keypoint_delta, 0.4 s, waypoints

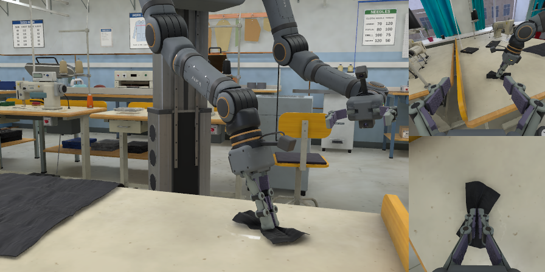R 125 265 690, 26 93 -26, -71 0 -71, 3. L 328 92 813, -50 21 -84, -84 13 53, 106. Camera 287, 0 15 99, 100 -1 0

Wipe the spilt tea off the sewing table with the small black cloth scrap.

R447504543495501498502501504 L498499501500500500499499500
